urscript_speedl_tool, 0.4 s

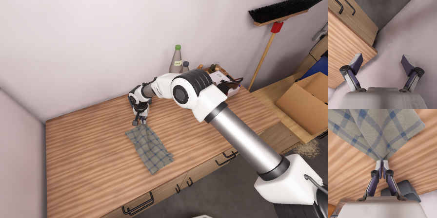R -108 714 456, 0 100 0, -99 0 16, 2. L -348 596 -118, 0 100 0, -32 0 -95, 96. Camera 744, 1 80 60, 100 -1 0

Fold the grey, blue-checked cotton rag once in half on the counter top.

speedl(in_tool([-0.003, 0.000, 0.010, -0.01, 0.00, 0.00]), a=5) # right
rq_move(185) # right
speedl(in_tool([0.000, 0.000, 0.000, 0.00, 0.00, 0.00]), a=5) # left
rq_move(0) # left
